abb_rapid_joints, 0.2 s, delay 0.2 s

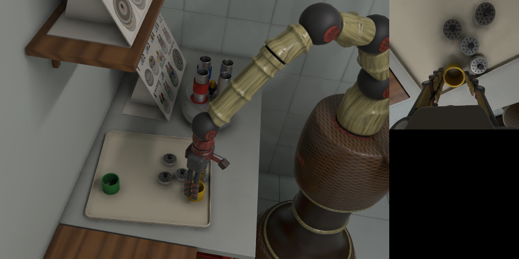R joints -15 30 33 77 0 40 52, 644 159 53, 0 0 -100, -60 -80 0, 55. Torso joints 251. Camera 883 1023 1168, -17 -70 -69, -98 15 9
MoveAbsJ [-14.5,29.7,32.8,77.1,-0.2,40.0,51.6], vmax, fine, tool0;
g_MoveTo 55.3;
Set_torso [250.8];

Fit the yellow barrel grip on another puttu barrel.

MoveAbsJ [-13.1,25.4,32.5,80.0,-0.2,41.8,50.1], vmax, fine, tool0;
g_MoveTo 46.2;
